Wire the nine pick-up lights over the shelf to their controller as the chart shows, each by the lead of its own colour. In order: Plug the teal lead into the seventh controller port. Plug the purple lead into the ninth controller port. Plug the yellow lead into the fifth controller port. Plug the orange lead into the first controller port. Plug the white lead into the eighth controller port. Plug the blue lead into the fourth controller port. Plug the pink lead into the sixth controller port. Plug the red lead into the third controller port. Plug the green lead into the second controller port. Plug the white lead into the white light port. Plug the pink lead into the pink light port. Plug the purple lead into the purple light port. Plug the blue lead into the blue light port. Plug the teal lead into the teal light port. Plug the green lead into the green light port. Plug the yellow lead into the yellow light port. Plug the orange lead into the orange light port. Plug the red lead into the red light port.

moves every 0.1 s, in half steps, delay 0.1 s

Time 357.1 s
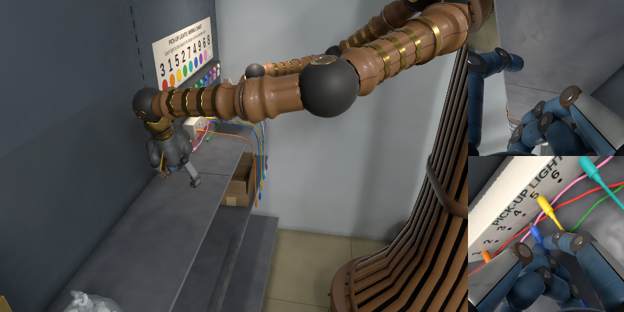C528 R474651617439578515577562485000t500528637i508500676m500476592r487500679e612596648 L453633472510592538430534437000t500472636i554500678m500521587r445500679e540548402

Lt500496492
hold
Lt500496491
hold
hold
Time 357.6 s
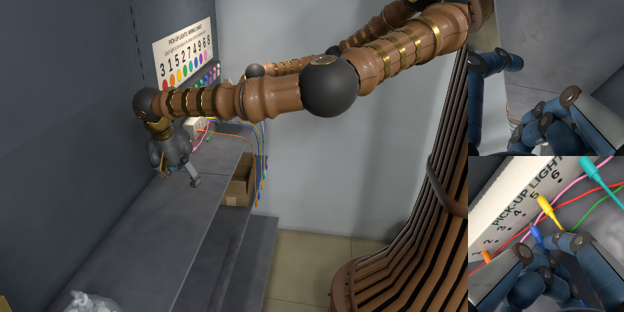C528 R474651617439578515577562485000t500527637i508500676m500476593r487500679e612596648 L453633472510592538430534437000t500472636i554500678m500521587r445500679e540548402

hold
Lt500496492
hold
Lt500496491
hold
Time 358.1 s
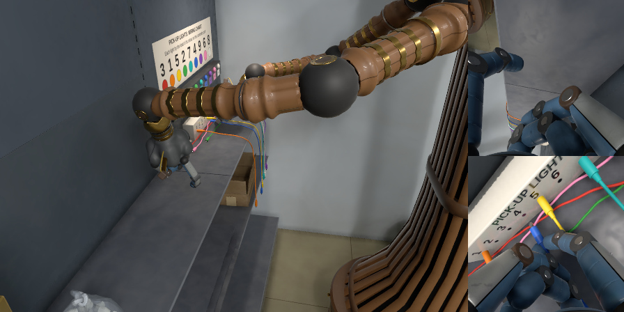C528 R474651617439578515577562485000t500527637i508500676m500476593r487500679e612596648 L453633472510592538430534437000t500471637i554500678m500521587r445500679e540548402

hold
hold
Lt500496492
hold
Lt500496491
